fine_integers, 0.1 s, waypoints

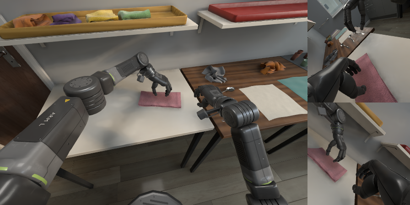R 550 -134 121, 45 15 -88, 84 28 47, 27, tips 15 26 124, 21 68 125, 4 68 125, -13 68 122, -28 70 109. L 640 47 51, 0 -3 -100, -7 100 -3, 44, tips 15 -17 124, 21 -76 125, 4 -76 125, -13 -77 121, -27 -78 109. Base. Head 8 42. Camera 122 10 543, 67 10 -74, 14 -99 -1
55006,-13353,12145,16370,22746,5736,2684,1526,2582,12411,2060,6750,12519,438,6780,12491,-1261,6796,12177,-2762,6977,10901,63995,4703,5142,1139,-31378,538,4411,1507,-1703,12407,2086,-7602,12517,386,-7626,12524,-1258,-7728,12125,-2719,-7843,10872,0,0,0,1401,7342

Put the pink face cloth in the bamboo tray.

54996,-13254,12163,16364,22748,5723,2686,1523,2592,12411,2057,6746,12521,434,6804,12457,-1261,6833,12173,-2756,6983,10899,63994,4770,5225,1160,-31396,530,4431,1514,-1691,12407,2083,-7607,12515,389,-7641,12458,-1255,-7733,12122,-2713,-7848,10869,77,-32,-2,1423,7329
